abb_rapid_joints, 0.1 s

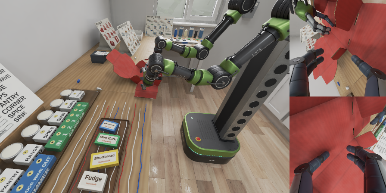R joints -15 26 83 -5 -98 -50, 676 -11 37, 43 55 -72, 20 72 67, 43, tips 0 -30 145, 12 30 146, -12 30 146. L joints 9 28 81 19 -97 -80, 693 165 85, 33 -81 -48, -1 51 -86, 70, tips 0 44 146, 12 -43 147, -12 -43 147. Torso joints 550. Base. Camera 637 887 506, 4 -79 -62, -100 -8 4
T_ROB_R: MoveAbsJ [-15.0,25.6,83.3,-5.3,-98.3,-50.2], vmax, fine, tool0;
T_ROB_R: g_MoveTo 43.0;
T_ROB_R: Set_thumb [0.0,-29.9,145.4];
T_ROB_R: Set_index [11.5,30.3,146.2];
T_ROB_R: Set_middle [-11.5,30.0,146.4];
T_ROB_L: MoveAbsJ [9.3,28.3,80.5,19.3,-96.6,-79.5], vmax, fine, tool0;
T_ROB_L: g_MoveTo 69.5;
T_ROB_L: Set_thumb [0.0,43.7,145.7];
T_ROB_L: Set_index [11.5,-42.9,146.9];
T_ROB_L: Set_middle [-11.5,-43.0,146.9];
Set_torso [549.6];
Set_base [0.0,0.0,0.0];

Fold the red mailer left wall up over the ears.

T_ROB_R: MoveAbsJ [-14.9,25.3,82.3,-4.8,-97.1,-50.2], vmax, fine, tool0;
T_ROB_R: g_MoveTo 66.8;
T_ROB_R: Set_thumb [0.0,-53.2,146.4];
T_ROB_R: Set_middle [-11.5,29.8,146.4];
T_ROB_L: MoveAbsJ [5.7,34.3,70.6,20.2,-88.4,-88.8], vmax, fine, tool0;
T_ROB_L: g_MoveTo 70.0;
T_ROB_L: Set_thumb [0.0,43.9,145.7];
T_ROB_L: Set_index [11.5,-43.2,147.0];
T_ROB_L: Set_middle [-11.5,-43.3,146.9];
